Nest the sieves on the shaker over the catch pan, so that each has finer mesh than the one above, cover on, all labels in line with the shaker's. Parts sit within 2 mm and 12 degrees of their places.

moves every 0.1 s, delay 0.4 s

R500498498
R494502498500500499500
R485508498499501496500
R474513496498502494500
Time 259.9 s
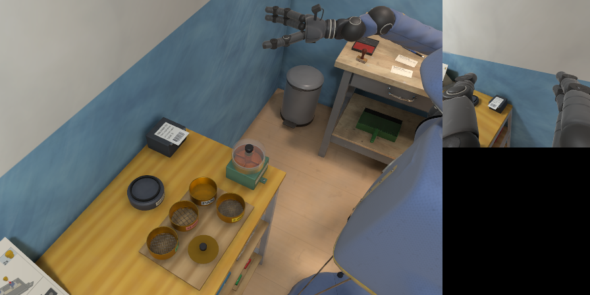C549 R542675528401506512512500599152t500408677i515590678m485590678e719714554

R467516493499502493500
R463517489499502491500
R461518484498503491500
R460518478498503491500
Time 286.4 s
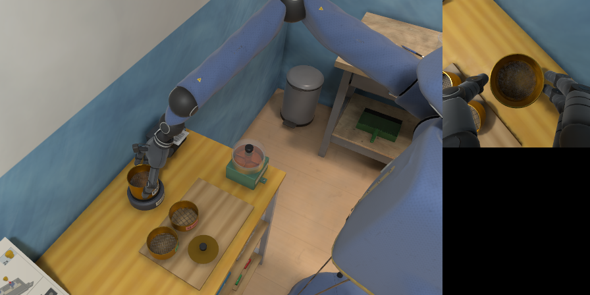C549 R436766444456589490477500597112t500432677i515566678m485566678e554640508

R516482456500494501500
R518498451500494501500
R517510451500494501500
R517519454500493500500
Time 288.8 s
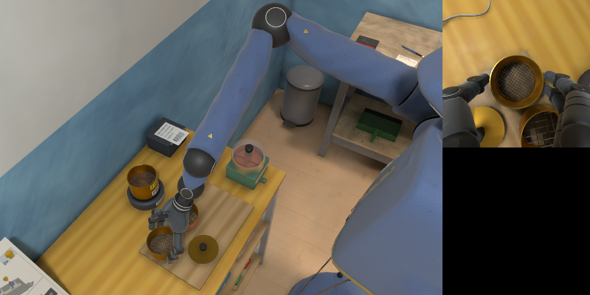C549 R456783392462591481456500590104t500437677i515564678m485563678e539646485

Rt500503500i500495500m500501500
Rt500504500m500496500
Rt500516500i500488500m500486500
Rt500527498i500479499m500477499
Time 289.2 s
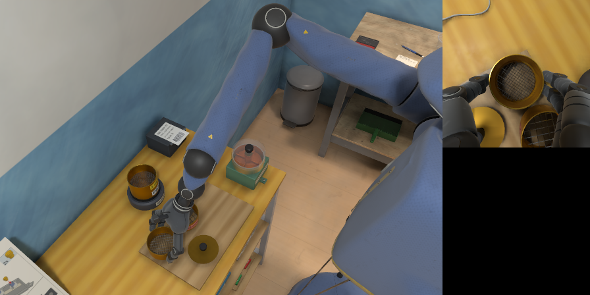C549 R456783392462591481456500590097t500439677i515558678m485558678e539646485

Rt500531496i500475498m500476498
Rt500533495i500474497m500474497
hold
Ri500474497
hold
hold
hold
R501499500
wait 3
R501483500500501500500
R501466500500502500500
R501456502500503500500
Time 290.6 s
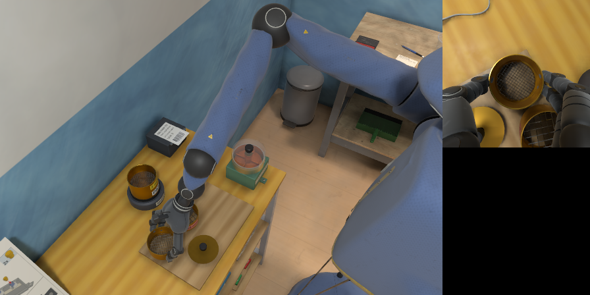C549 R456783392462591481456500590092t500442677i515556678m485556678e539646485

R501454507500505500500
R500454516500507500500
R500459524500508500500
R500467533500508500500
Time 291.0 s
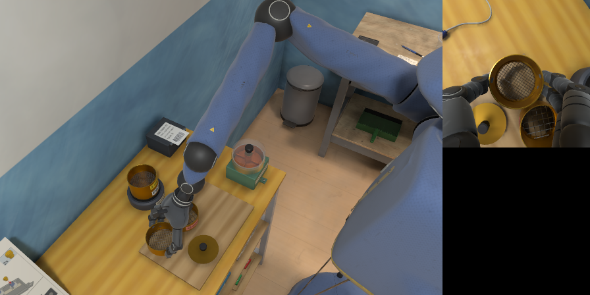C549 R456774393462591482457500590092t500442677i515556678m485556678e541641486

R500474538500508500500
R500480543501508500500
R499485544501508499500
R495490544500507499500e516496520
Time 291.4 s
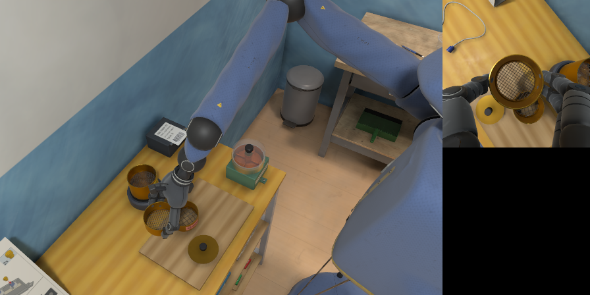C549 R456755401460590486468500595092t500442677i515556678m485556678e548629490

R491495541500506500500e513500518
R487501532501504500500e505506512
R486506521501502500500e498510505
R490505509e497507501
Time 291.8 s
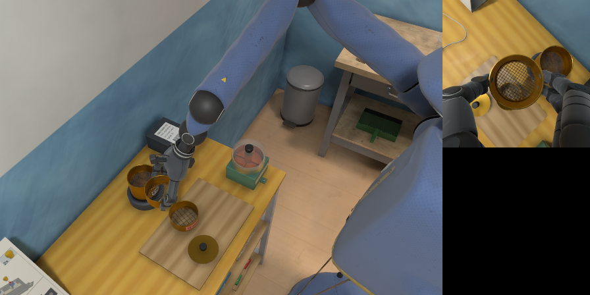C549 R456748421459591491479500598092t500442677i515556678m485556678e557624500

hold
hold
hold
hold
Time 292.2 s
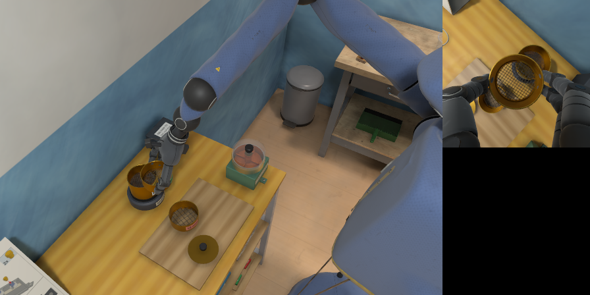C549 R450749435459591493484500599092t500442677i515556678m485556678e560625506

R500499499500501500500
R493500503
R480501511
R473503516
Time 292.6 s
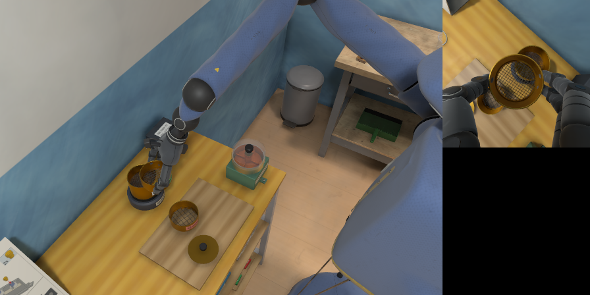C549 R450749434458591494484500599092t500442677i515556678m485556678e560625506

R474505516
R480505511
R487504507
R493503503
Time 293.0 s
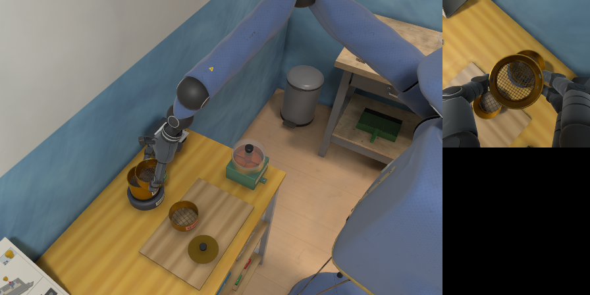C549 R444750438458591494485500599092t500442677i515556678m485556678e558627505

R497502501
R499502500
R500503500
R500505499
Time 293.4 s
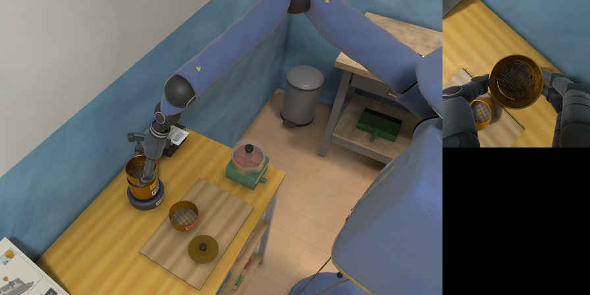C549 R436753443459591494485500599092t500442677i515556678m485556678e556631504

R500506499
R500504499
hold
hold
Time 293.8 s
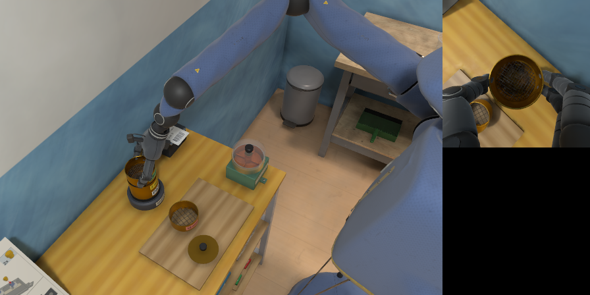C549 R435755444458591494485500599092t500442677i515556678m485556678e555632504

hold
hold
R500499498
hold
hold
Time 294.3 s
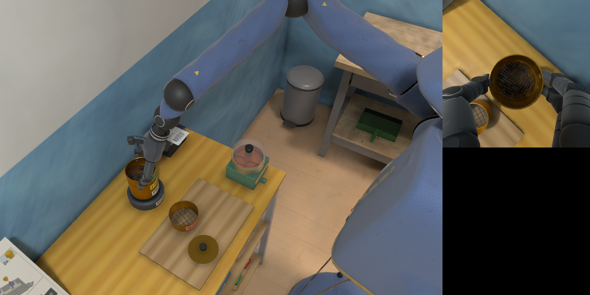C549 R435757444458591494485500599092t500442677i515556678m485556678e554634504

hold
Rt500516499i500487499m500487499
Rt500501500i500500501m500500501
Rt500499500i500501500m500501500
Rt500498500i500503500m500503500
Rt500497500i500503500m500503500
Rt500493500i500508500m500508500
Rt500492500i500508500
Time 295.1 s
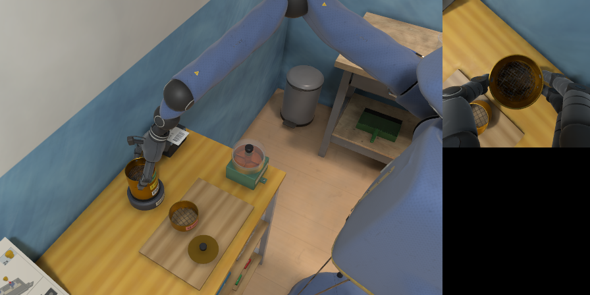C549 R435757444458591494485500599093t500441677i515556678m485557678e554634504

Rt500495500
hold
hold
hold
hold
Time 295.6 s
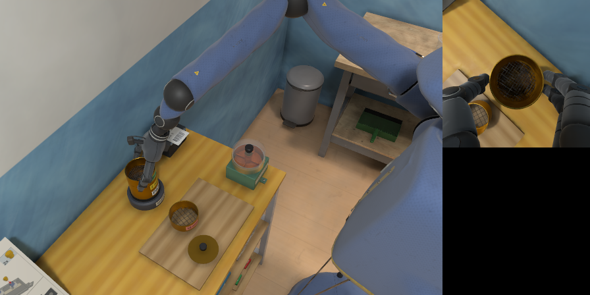C549 R435757444458591494485500599108t500434677i515564679m485565679e554634504

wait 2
R501484498
R504469496
R515467488500504500500
R527477479500508501500
R533492473500511501500e502487493
R536507471500513501500
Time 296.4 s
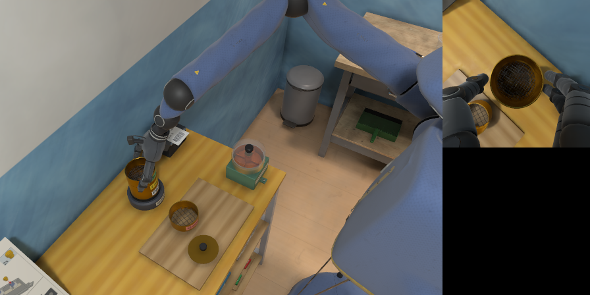C549 R435754444458591494485500599112t500432677i515567678m485566678e555632504

R532521473501514501500
R528531477501514501500
R524536480500514500500
R521537483500512500500
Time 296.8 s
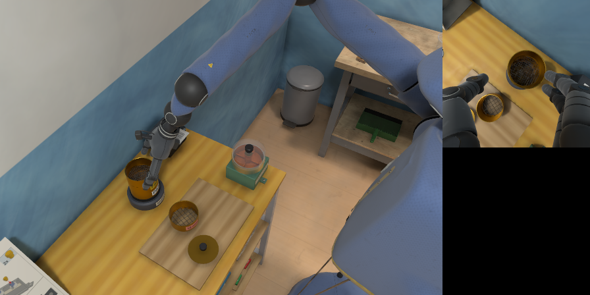C549 R445745436456590498496500600112t500432677i515567678m485566678e558624503

R517532486501509501500
R512524490501506501500
R506513494501503500500
hold
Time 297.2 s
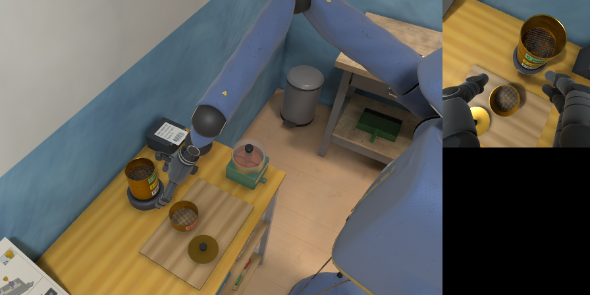C549 R458757426455589508518500598112t500432677i515567678m485566678e552628496

R501499499500500500500
hold
R503501498
R510509493
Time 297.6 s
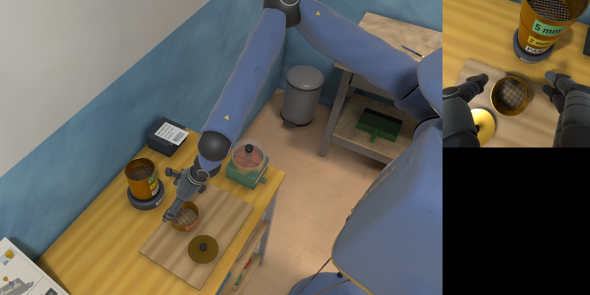C549 R463768422456589513528500596112t500432677i515567678m485566678e546634491

R518518488e493509493
R519523487
R515523489
R509519493
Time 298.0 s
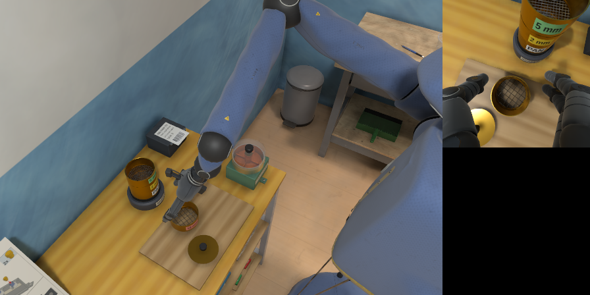C549 R464769422456589513528500596112t500432677i515567678m485566678e546635491

R504514497t500508500i500497500m500497500
R502508499t500509500i500496500m500496500
Rt500507500
R500500499t500501500i500496500m500496500
